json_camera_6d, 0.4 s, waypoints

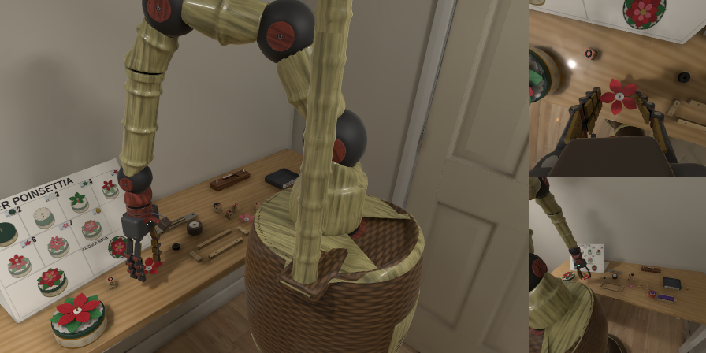R -328 246 1082, -4 88 47, 40 -42 81, 67. Camera 1612, 4 -88 -47
{"arm": {"position": [-0.328, 0.246, 1.082], "rotation": [-0.916, -0.219, 0.337, 0.400, -0.420, 0.815], "gripper": 0.067}}

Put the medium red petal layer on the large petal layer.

{"arm": {"position": [-0.377, 0.221, 0.990], "rotation": [-0.990, -0.101, 0.103, 0.138, -0.460, 0.877], "gripper": 0.058}}
